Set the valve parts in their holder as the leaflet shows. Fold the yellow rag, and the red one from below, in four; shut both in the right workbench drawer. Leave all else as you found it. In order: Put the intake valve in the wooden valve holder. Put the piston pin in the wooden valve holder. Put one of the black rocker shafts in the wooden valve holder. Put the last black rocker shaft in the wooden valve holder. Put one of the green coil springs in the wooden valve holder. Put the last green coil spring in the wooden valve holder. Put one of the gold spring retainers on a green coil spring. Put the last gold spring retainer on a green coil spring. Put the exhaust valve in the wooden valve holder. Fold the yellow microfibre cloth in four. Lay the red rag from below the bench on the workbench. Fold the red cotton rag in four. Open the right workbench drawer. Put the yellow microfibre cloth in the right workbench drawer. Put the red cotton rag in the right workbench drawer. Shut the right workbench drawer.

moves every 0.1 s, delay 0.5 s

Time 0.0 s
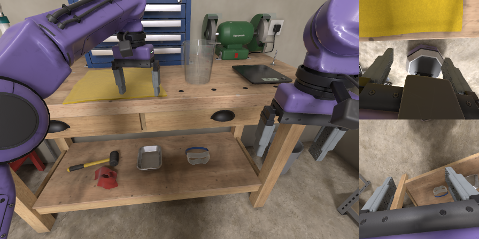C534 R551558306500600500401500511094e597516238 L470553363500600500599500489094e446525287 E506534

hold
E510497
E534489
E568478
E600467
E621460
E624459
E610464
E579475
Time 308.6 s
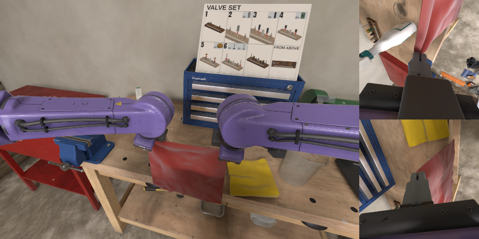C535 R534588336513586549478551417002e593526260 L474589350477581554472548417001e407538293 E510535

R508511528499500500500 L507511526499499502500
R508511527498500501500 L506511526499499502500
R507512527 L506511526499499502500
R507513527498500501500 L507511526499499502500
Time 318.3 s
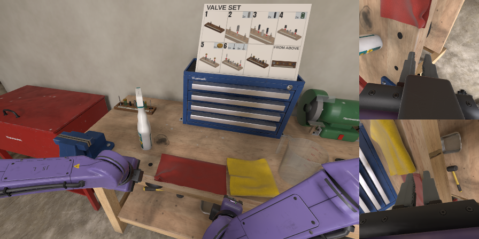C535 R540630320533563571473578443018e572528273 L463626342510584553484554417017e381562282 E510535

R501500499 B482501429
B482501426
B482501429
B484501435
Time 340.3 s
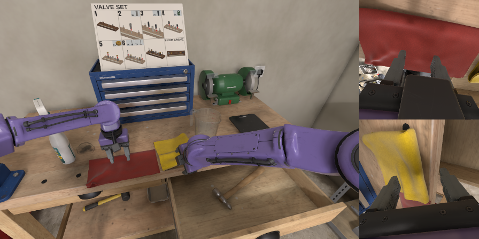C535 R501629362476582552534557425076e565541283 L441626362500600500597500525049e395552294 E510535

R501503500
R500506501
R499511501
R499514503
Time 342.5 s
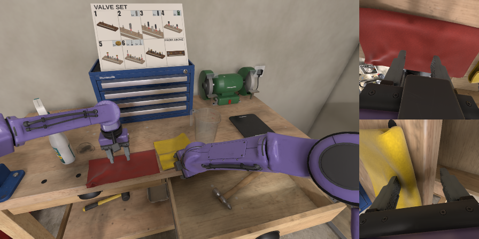C535 R500639364476582552534558426073e560545286 L441626362500600500597500525049e396552294 E510535

R500501493513500507493
R500500494514500507500
R500500493514500507494
R500499493514500506500
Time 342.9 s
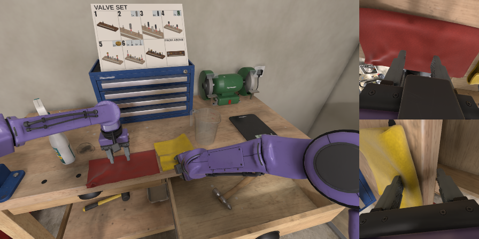C535 R500640363473577559533564431064e557542284 L441626362500600500597500525049e396552294 E510535

R501499493513500506496
R501499494511500505500
R501499495509500505500
R501499497507500503500
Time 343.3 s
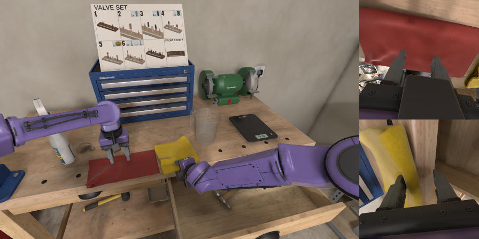C535 R499640361468564570527577442047e574553288 L441626362500600500597500525049e395552294 E510535

R501499498505500502500
R501500499503500501500
hold
R501500500
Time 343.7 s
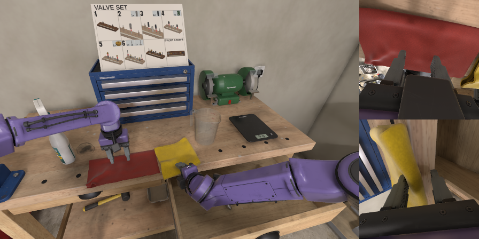C535 R499639359464552577522585453043e580560289 L441626362500600500597500525049e396552294 E510535

hold
hold
R500498500500500500489
R500496501500501501479
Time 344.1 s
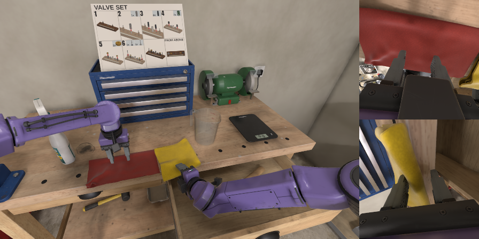C535 R500639358463546581520589459043e584564289 L441626362500600500597500525049e396552294 E510535

R500495502
R500496503500500500490
R499495504500500500500
R499495504500500500493
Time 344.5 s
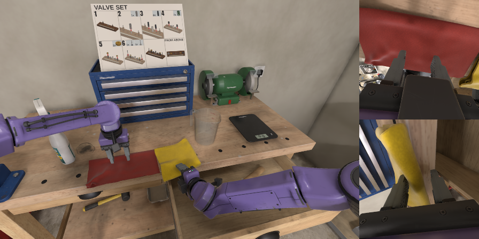C535 R500639358462545581520589459033e584564289 L441626362500600500597500525049e396552294 E510535

R499496504500500500493
R499497503500500500495
R499499502500500500495
R499500501499500500495
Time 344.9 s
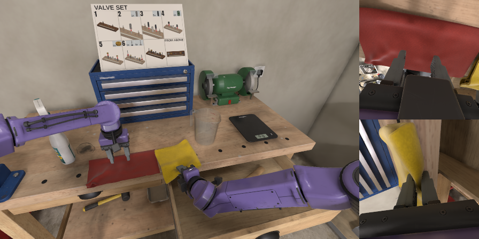C535 R499637358462545581519589459015e584563289 L441626362500600500597500525049e396552294 E510535

hold
R500500501500500500500
hold
hold
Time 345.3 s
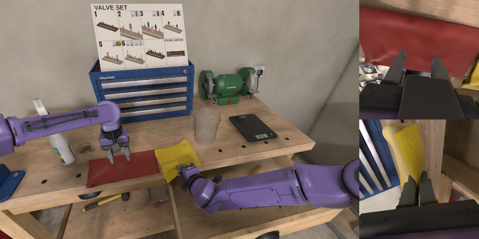C535 R499635359462545581519589459010e584563288 L441626362500600500597500525049e396552294 E510535

hold
R503496496497500499500
R506490492493500497500
R510482486488500494500
R514476482485500492500
R516473477482500491500
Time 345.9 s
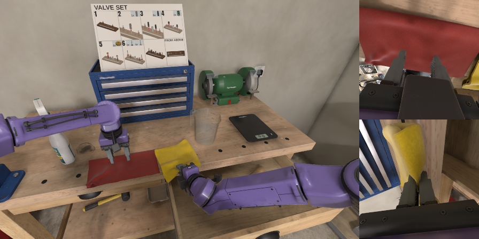C535 R499635359462545581519589459009e584562288 L441626362500600500597500525049e396552294 E510535

R518473474480499491500
R519475472481497490500
R520478471482494491500e455432450
R520481473486493492500e469450457
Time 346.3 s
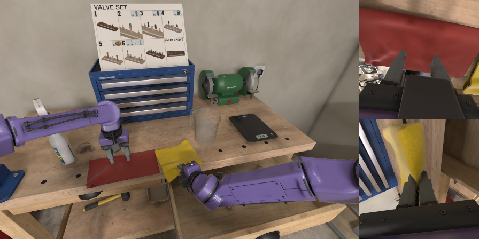C535 R502631355465555576523584450009e583551285 L441626362500600500597500525049e396552294 E510535

R518483477489492494500e503476472
R517487478490491494500e535500488
R519492476488489493500
R521494475486487492500
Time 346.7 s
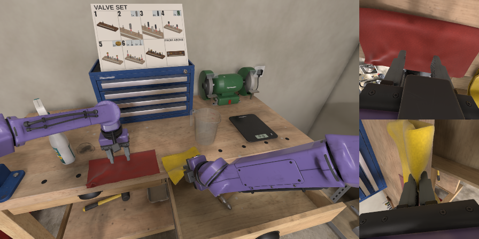C535 R507624348469571563532570437009e577534276 L441626362500600500597500525049e396552294 E510535

R521497476488484493500
R519499480492482494500
R517504486495480496500
R515507491497479497500
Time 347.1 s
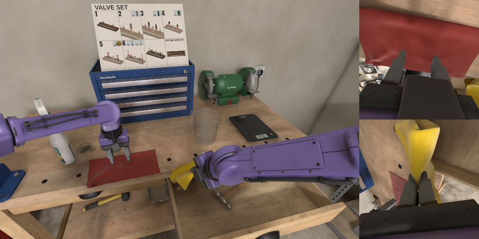C535 R514618339470582550544558431009e580523265 L441626362500600500597500525049e396552294 E510535

R514510495498478498500
R513512497499478498500
R513512497499478498500
R513512497499478498500
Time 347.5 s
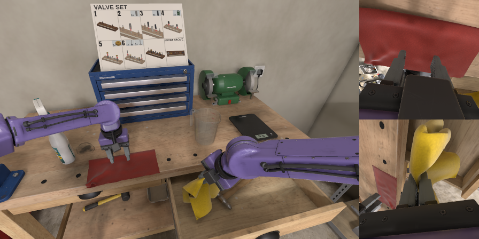C535 R520617333469588537558548434009e593530265 L441626362500600500597500525049e396552294 E510535

R513512497499478498500
R513512497500478498500
R513512497500479498500
R513511497500479498500
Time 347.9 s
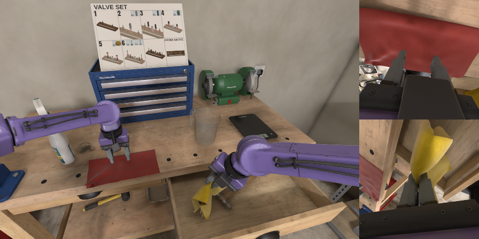C535 R524620331463589526573545449009e603539266 L441626362500600500597500525049e395552294 E510535

R512510498499481498500
R510509498499483499500
R508507499499487499500
R506505499500490499500
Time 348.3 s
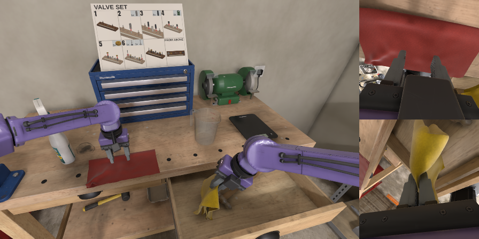C535 R528624330460590516584543468009e608547267 L441626362500600500597500525049e396552294 E510535

hold
hold
hold
R500500500500499500500
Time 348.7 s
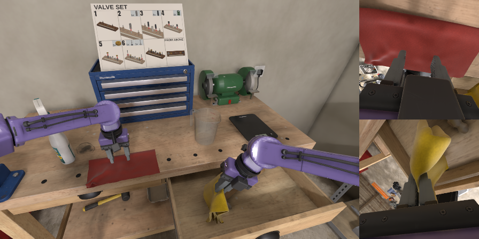C535 R532628330459591506590541486009e611553268 L441626362500600500597500525049e396552294 E510535

hold
hold
hold
hold
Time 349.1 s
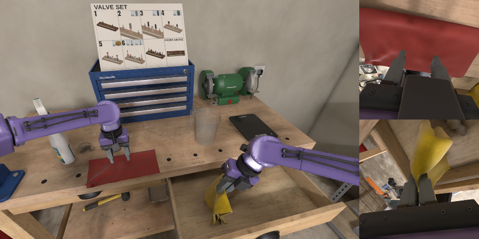C535 R534629329460591504591541491009e611555269 L441626362500600500597500525049e396552294 E510535

hold
hold
hold
hold
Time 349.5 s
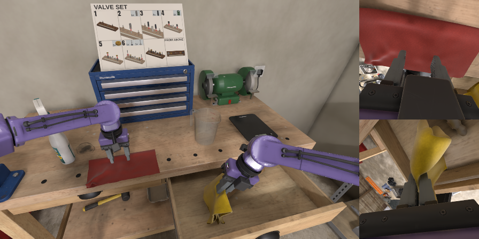C535 R533629329459591503591541492009e611555269 L441626362500600500597500525049e396552294 E510535

hold
hold
hold
hold
